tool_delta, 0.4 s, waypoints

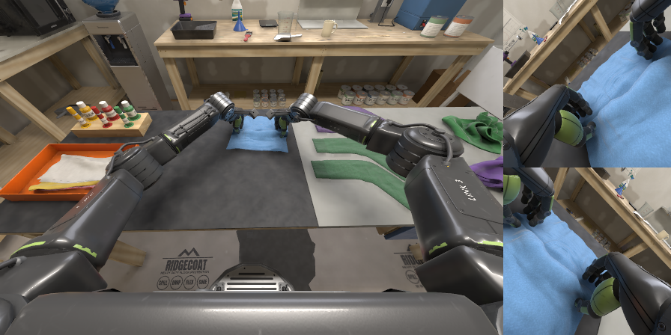R 122 477 573, -2 100 8, -20 -8 98, 37, tips 15 19 124, 21 70 125, 4 72 125, -12 69 122, -28 71 110. L -57 481 587, 0 100 9, -21 9 -97, 15, tips 16 -34 121, 20 -63 123, 4 -67 124, -13 -68 122, -28 -70 109. Base. Head 0 52. Camera 495, 0 79 61, 100 0 0

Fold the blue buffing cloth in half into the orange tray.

R499499503500500500478t501519496i500490498m500495499r500497500l500497500 L500502500500500500492t499500501i500505501m500507501r500510500l500510500 B500500500 E500500
